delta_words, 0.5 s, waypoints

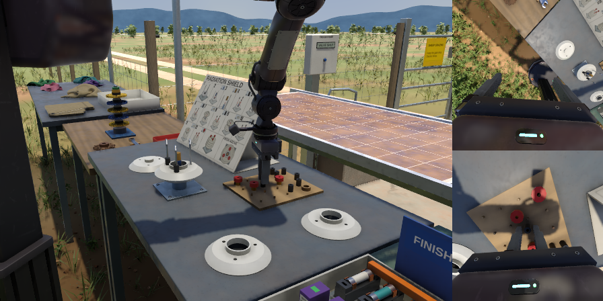R 106 404 967, 0 100 0, -18 0 98, 24. L -526 -4 1223, 0 100 0, 94 0 -34, 110. Base. Camera 440, 0 32 95, 100 0 0

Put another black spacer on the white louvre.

R up 2 tipaway 0 close 24 L right 0 tipaway 0 B500500500
